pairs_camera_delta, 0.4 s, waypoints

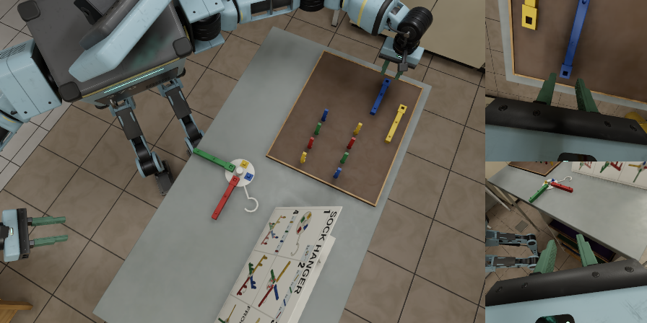R -453 169 909, 80 -2 61, 31 87 -38, 37. L 478 -285 1175, 6 41 91, -89 -40 24, 35. Base. Camera 1058, -4 -39 -92

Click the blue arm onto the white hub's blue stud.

L: position x=+3 y=+17 z=+36 rotation rx=+0.0 ry=+0.3 rz=+0.5 | base forward=+0 left=+0 turn_left=+0.0
